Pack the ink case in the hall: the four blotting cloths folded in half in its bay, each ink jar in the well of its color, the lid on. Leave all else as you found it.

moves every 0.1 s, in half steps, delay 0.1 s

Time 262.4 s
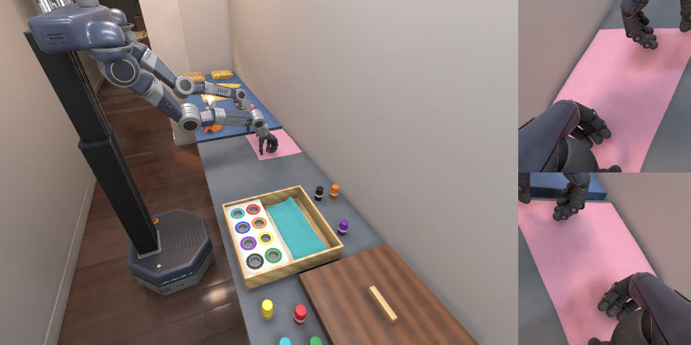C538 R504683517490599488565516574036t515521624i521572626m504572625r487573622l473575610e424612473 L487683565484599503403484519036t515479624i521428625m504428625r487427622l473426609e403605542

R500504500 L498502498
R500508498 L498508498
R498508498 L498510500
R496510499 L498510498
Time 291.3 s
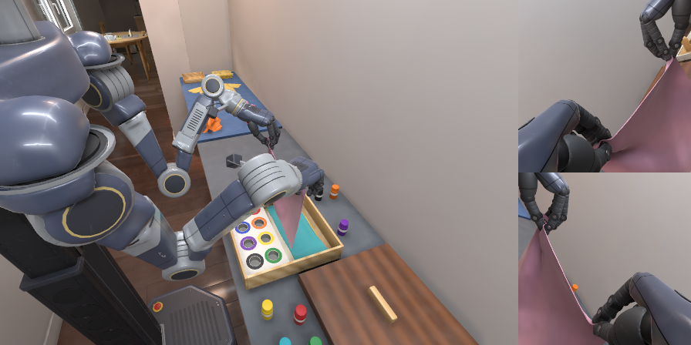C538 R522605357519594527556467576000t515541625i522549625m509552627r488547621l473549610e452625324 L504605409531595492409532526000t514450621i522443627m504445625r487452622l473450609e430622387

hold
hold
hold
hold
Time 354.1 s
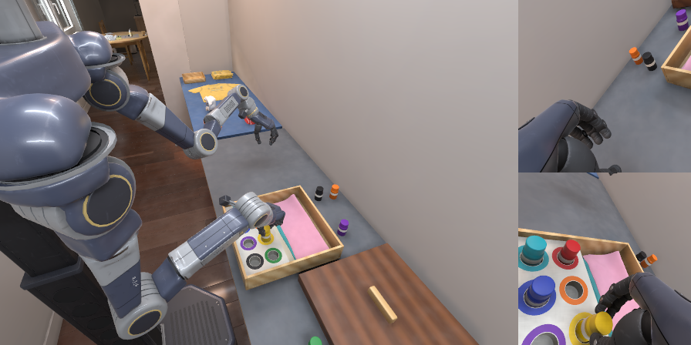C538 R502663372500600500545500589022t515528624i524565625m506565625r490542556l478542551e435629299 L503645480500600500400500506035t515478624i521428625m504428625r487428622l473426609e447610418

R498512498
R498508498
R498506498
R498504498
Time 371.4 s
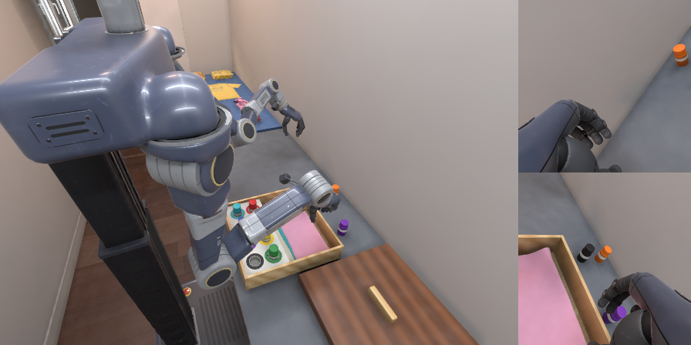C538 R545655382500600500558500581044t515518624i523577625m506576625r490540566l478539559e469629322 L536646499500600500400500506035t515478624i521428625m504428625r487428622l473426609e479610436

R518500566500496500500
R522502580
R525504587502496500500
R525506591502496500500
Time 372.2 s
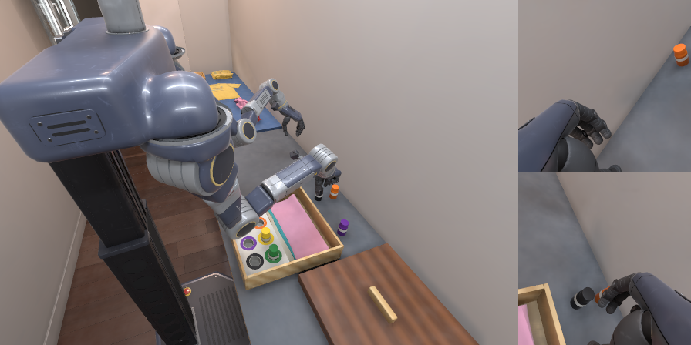C538 R556658419500600499553501585044t515518624i523577625m506576625r490540566l478539559e481623350 L536646499500600500400500506035t515478624i521428625m504428625r487428622l473426609e479610436

R520540566502496500500
R515548546e523474533
R507550521
R499546506502500498500
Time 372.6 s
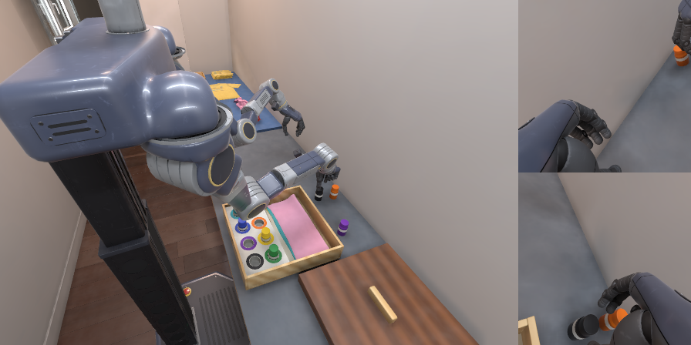C538 R560667432499600500551501586044t515518624i523577625m506576625r490540566l478539559e488616360 L536646499500600500400500506035t515478624i521428625m504428625r487428622l473426609e479610436

R497538496
R497526494
R499514496
hold
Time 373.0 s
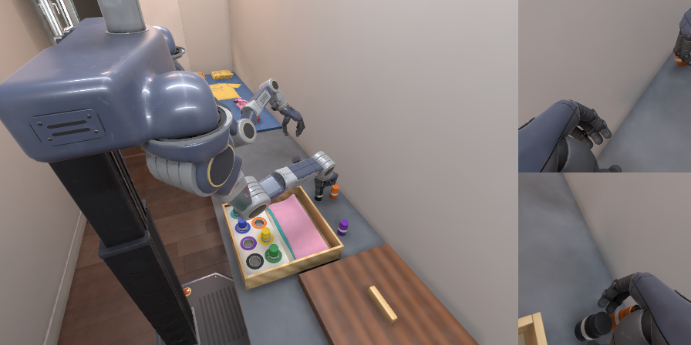C538 R560675432500600500551500586044t515518624i523577625m506576625r490540566l478539559e489616360 L536646499500600500400500506035t515478624i521428625m504428625r487428622l473426609e479610436

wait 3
R499498496t501505500i500498500m500498500r500500499
Rt500503500i500497500m500497500r500499500
Rt500505500i500495500m500495500
Rt500504500i500495500m500495500r500500501
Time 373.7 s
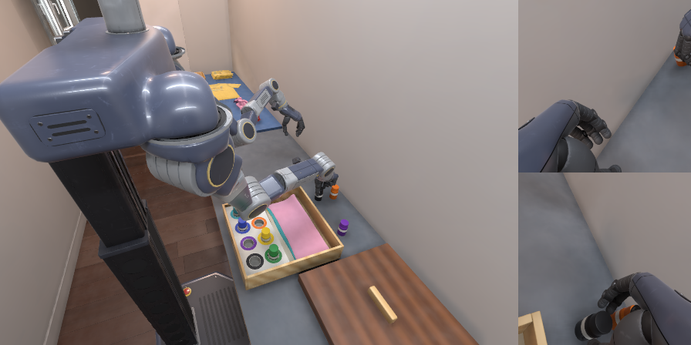C538 R560675432500600500551500586039t515521624i523575625m506575625r490540566l478539559e489616360 L536646499500600500400500506035t515478624i521428625m504428625r487428622l473426609e479610436

Ri500495500m500495500
Rt500504500i500495500m500495500
Rt500504500i500495500m500495500
Rt500504500i500495500m500495500
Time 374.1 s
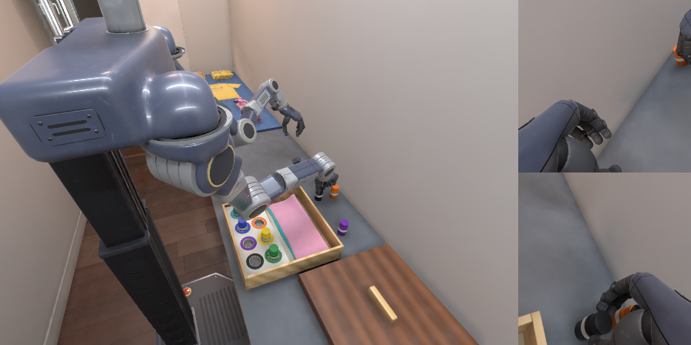C538 R560675432500600500551500586027t515525624i523568625m506568625r490540566l478539559e489616360 L536646499500600500400500506035t515478624i521428625m504428625r487428622l473426609e479610436

Rt500504500i500495500m500495500
Rt500502500i500499500m500499500
Rt500507498i500498499m500498499r500500498l501500499
R499500496t501512496i499496498m500496497r500500497l501500497
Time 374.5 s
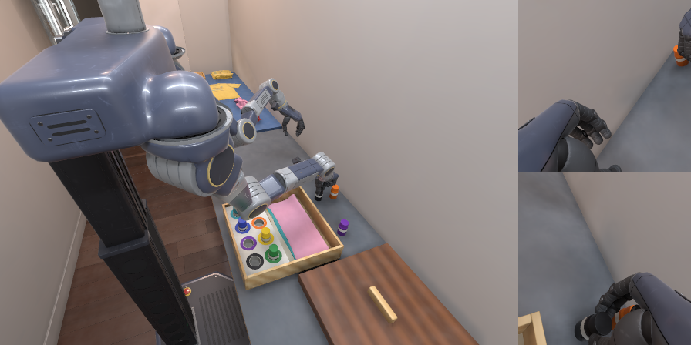C538 R560675433500600500551500586024t515526625i524565626m506565626r490540567l478539559e489616360 L536646499500600500400500506035t515478624i521428625m504428625r487428622l473426609e479610436

Rt501513496i499494498m500494497
Ri499493498r500500497l501500497
Rr500500497l501501497
Rm500494498r500500497
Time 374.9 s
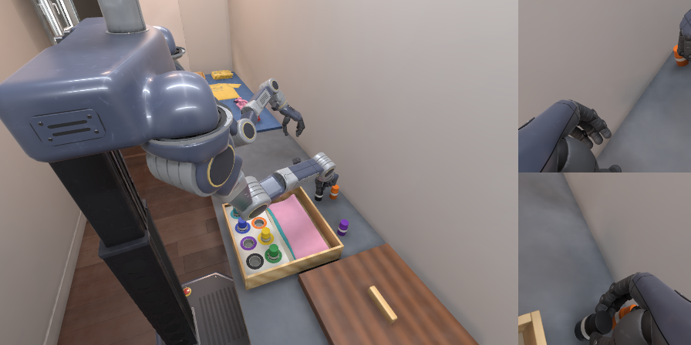C538 R560675432500600500551500586022t515528624i524566625m506565625r490540562l479539555e489616360 L536646499500600500400500506035t515478624i521428625m504428625r487428622l473426609e479610436

Rr500500497l500500498
Rr500500497l500500498
Lt500504501i500495501m500498500r500501499
Lt500514502i501484502m500489502r501512493l501505499
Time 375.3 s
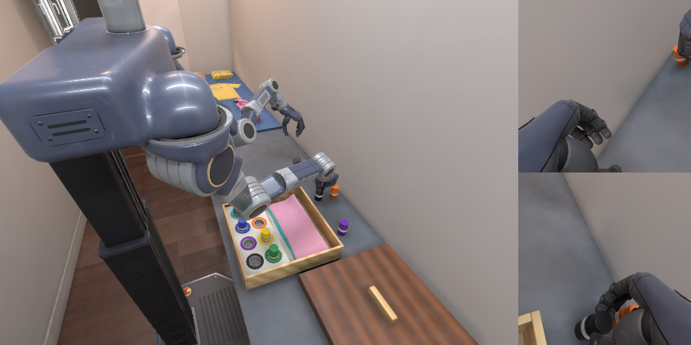C538 R560675432500600500551500586022t515528624i524566625m507565625r491540559l479540553e489616360 L536646499500600500400500506036t515478624i521428625m504428625r487428622l473426609e479610436

Rr499501498l500501499 Lt500525501i502477501m501478502r502527477l504522490
Lt500528498i502473498m502472500r502530458l507536469
Lt500520497i502482497m502477498r500518455l504527458
Rr500501499l500501499 Lr500504471l501511466
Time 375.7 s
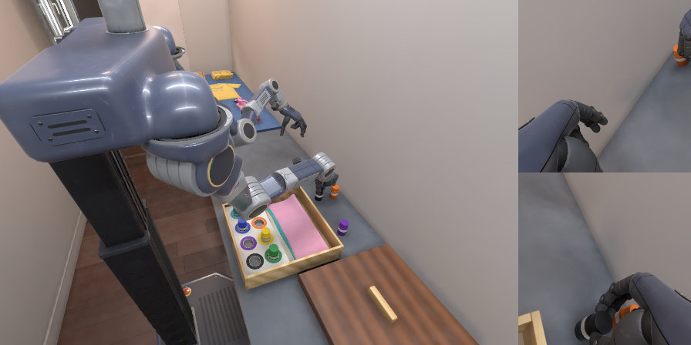C538 R560675432500600500551500586022t515528624i524566625m507565625r490541557l479541552e489616360 L536646499500600500400500506096t515508624i523397625m506399626r489461579l479461580e479610436

Lr500500488l500500481
Lr501499497
R498496498r500502499 Lt500497501i500507501m500504500r501500498l501500496
R498484498 Lt500491501i500514501m500512500
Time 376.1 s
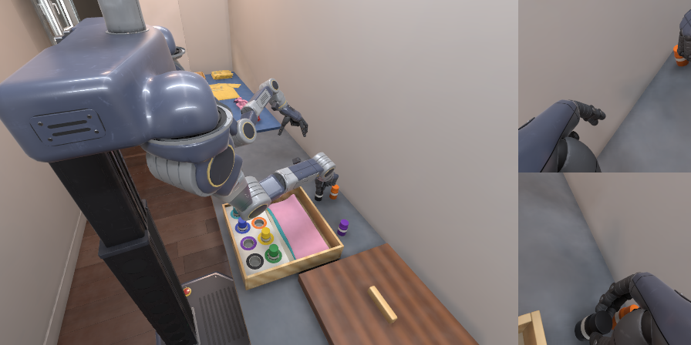C538 R560675432500600500551500586022t515528624i524566625m507565625r490541556l478542551e489616360 L536646499500600500400500506096t515512623i524394624m506394625r490460567l478461561e479610436

R497470496 L499498496t500487501i500514501
R499456496 L501498494500498498500t500487500i500511500m500512500
R497444494 L503498490t500489500i500511500m500512500
R490430487500498500500 L506500485502498498500t500488500i500511500m500512500
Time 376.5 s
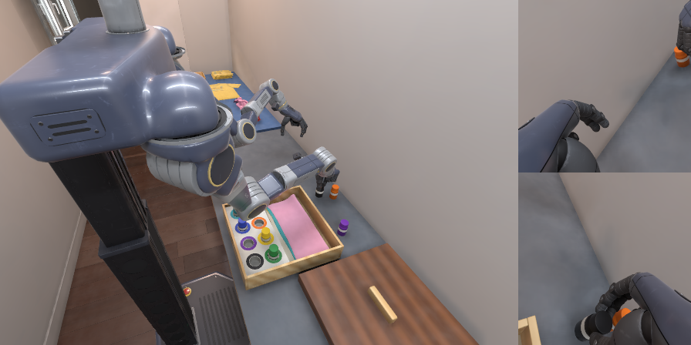C538 R560668432500600500551500586022t515528624i524566625m507565625r490543556l478542551e488616360 L536646498501600499400501506072t515497624i524412626m506408625r490460566l479461560e479610436

R478426475500496500500 L509502480502496498500t500486500i500511500m500512500
R463434455500494500500 L512502472t500489500i500505500m500512500
R449446439500492502500 L515504465500496500500t500492500i500505500m500505500
R441464428500490502500e463530455 L520506457500496498500t500498500i500504500m500505500
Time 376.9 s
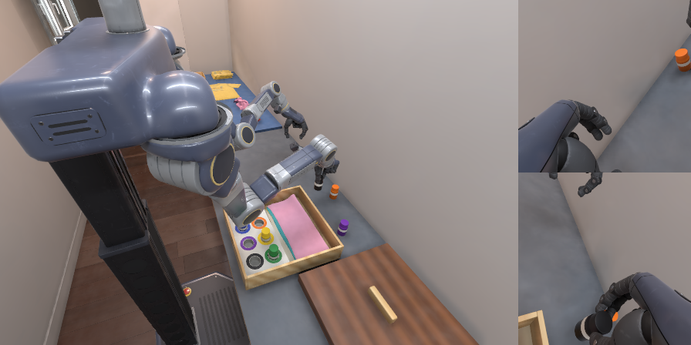C538 R554654425501600500548499587022t515528624i524566625m507565625r490543556l478542551e485619357 L539646494502600500400502503044t515483624i524423626m506424626r490460566l479461560e478612432

R438478422498488502500 L525508450499494496500t500501500i500501500m500501500
R438486420498486500500 L528510443499494496500t501495499i500504499m500505499r500500499l500500499
R438488420500484500500 L530510443501494496500t500498500i500501500m500501500l500499500
R436490420500484502500 L532510441501492496500t500495499i500504499m500503499l500500499
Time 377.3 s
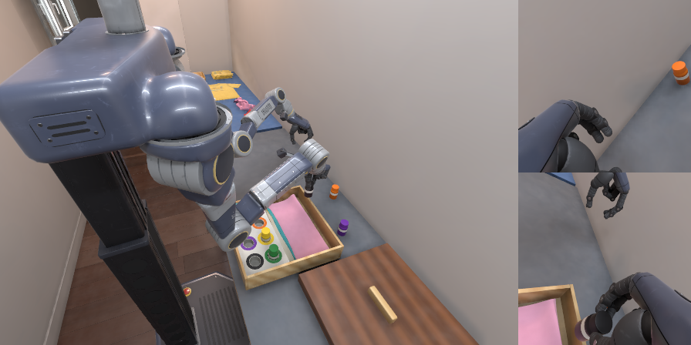C538 R539648407501600501539499592022t515528624i524566625m507565625r490543556l478542551e475627339 L545649482504600500400504499036t515479624i524428625m506428625r490460566l478461559e475616423

R436492420498484502500 L532510439501492494500t500501500i500499500m500499500l501500500
R436494420498482502500 L533512437499494494500r500500501e486508462
R436494420500482502500 L534512439499494494500
R436496420500484502500 L534512439501492494500
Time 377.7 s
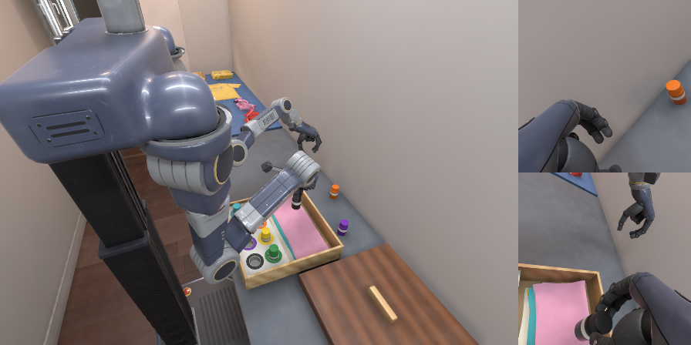C538 R527647392501600500528499596022t515528624i524566625m507565625r490543556l478542551e470629325 L552651470508600500400508494037t515479624i524427625m506427625r490460566l479461559e472618417

R436498420498484502500 L532514439501492496500
R436498420498484500500 L534514439501494496500
R436500422500486500500 L534516441501494494500
R436502422500488502500e460456389 L534516443501494494500
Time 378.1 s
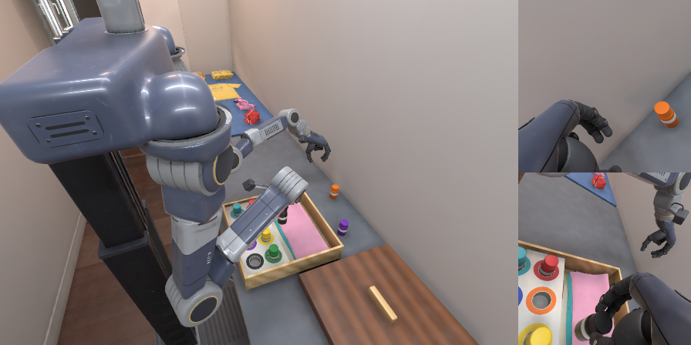C538 R514646375501600500517500599022t515528624i524566625m507565625r490543556l478542551e463627303 L560655457511599502401511488037t515479624i524427625m506427625r490460566l479461559e468620410

R434502423498488502500 L534518443499494494500
R435504425498488500500 L536522442499494494500
R437510426500488500500 L538524444501494496500
R448522437500488502500 L537526448501494496500e511490478
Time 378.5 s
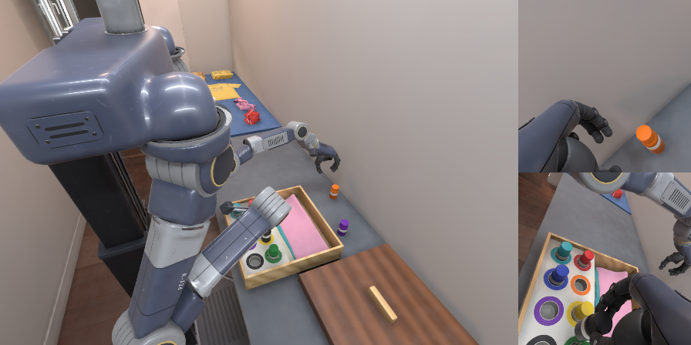C538 R498647357501600500507500600022t515528624i524566625m507565625r490543556l478542551e448609274 L570660442515599503403515483037t515480624i524427625m506427625r490460566l479461559e467619405

R463534451500490502500 L534528455501496496500e513488480
R478540471500492500500 L524526468
R490542489 L514520484500498498500
R496536499 L505514495
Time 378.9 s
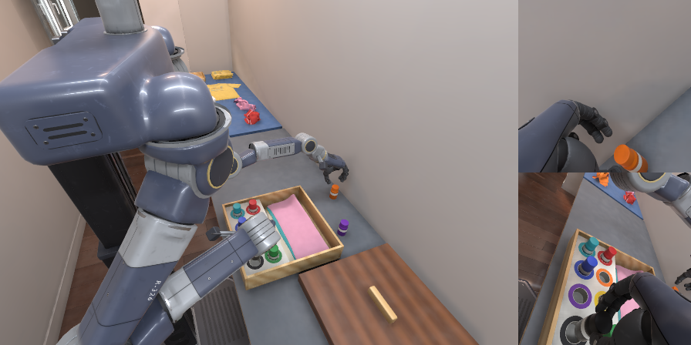C538 R493654349500600500501500600022t515528624i524566625m507565625r490543556l478542551e443600268 L575665435516599503403517481037t515480624i524427625m506427625r490460566l479461559e469618402

R498526500 L502508498
R498514500 L498502500
R496504501
hold
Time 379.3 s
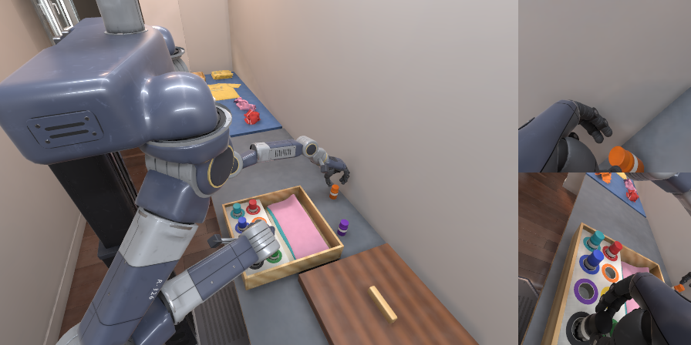C538 R493660349500600500501500600022t515528624i524566625m507565625r490543556l478542551e443600268 L576667435517599503403517481037t515480624i524427625m506427625r490460566l479461559e469617402

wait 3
R498498502 L498500502
R497498505 L497500505
L497498505
hold
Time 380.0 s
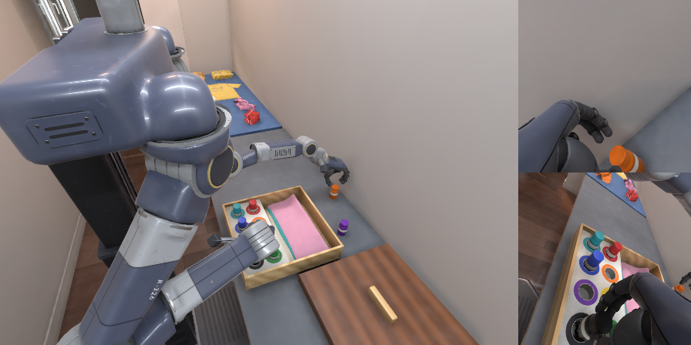C538 R493659350500600500501500600022t515528624i524566625m507565625r490543556l478542551e443600268 L576667435517599503403517481037t515480624i524427625m506427625r490460566l479461559e469617402

hold
R498502502
R498504502
R496506503
R496506501
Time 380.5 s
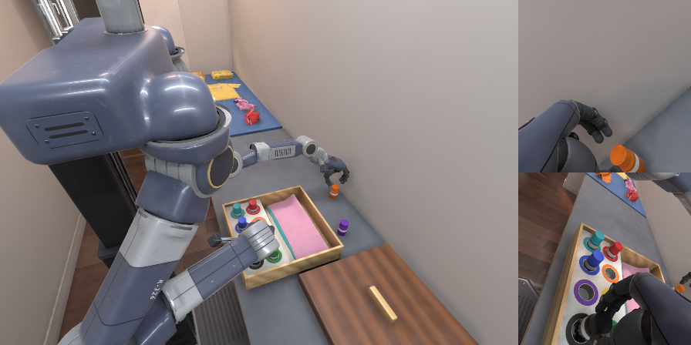C538 R493660350500600500501500600022t515528624i524566625m507565625r490543556l478542551e443601268 L576667435517599503403517481037t515480624i524427625m506427625r490460566l479461559e469617403

R498506500
R498508500
R498510500
R498512500
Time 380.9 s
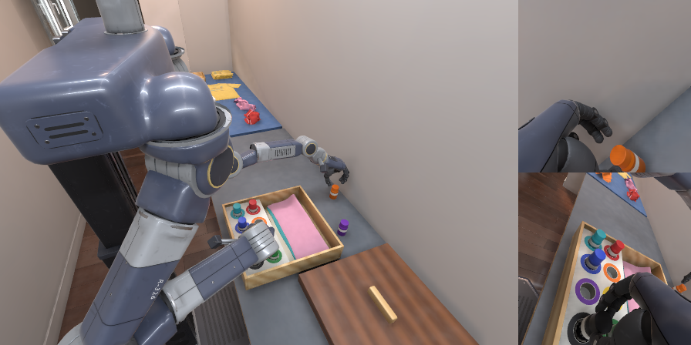C538 R493662350500600500501500600022t515528624i524566625m507565625r490543556l478542551e444601268 L576667435517599503403517481037t515480624i524427625m506427625r490460566l479461559e469617403

R498514502
R496514503t502511497i499493498
R496512501
R498508500
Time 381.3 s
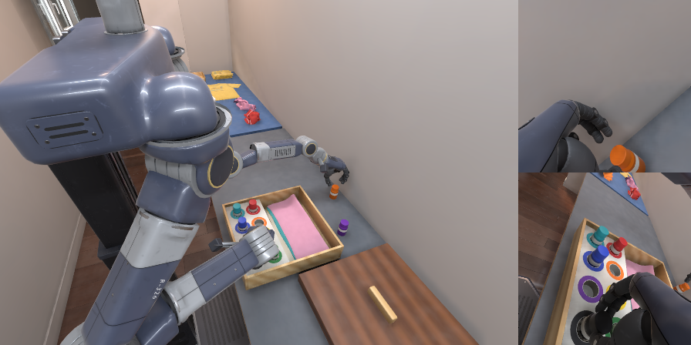C538 R493665350500600500501500600022t515528624i524565625m507565625r490543556l478542551e444601269 L576667435517599503403517481037t515480624i524427625m506427625r490460566l479461559e469617403

R498506500
R498504500
hold
hold
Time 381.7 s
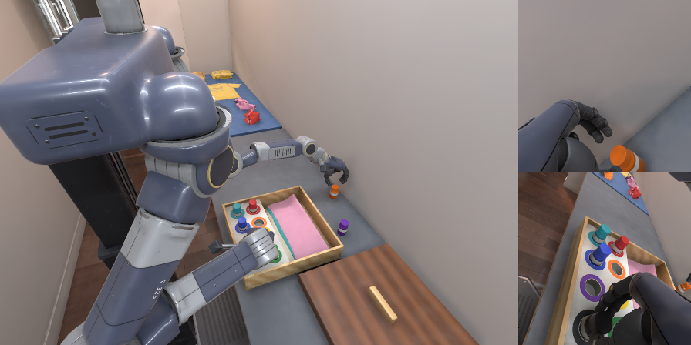C538 R493666350500600500501500600022t516527624i524565625m507564625r490543556l478542551e444601269 L576667435517599503403517481037t515480624i524427625m506427625r490460566l479461559e469617403

R498502500t500506499i500497499m500497499
Rt500499500i500499500m500499500
Rt500498500i500502500m500502500
Rt500498500i500503500m500503500
Rt500497500i500504500m500504500
Rt500493500i500508500m500509500r500499502l500499501
Ri500507500m500509500r500497503l501497503
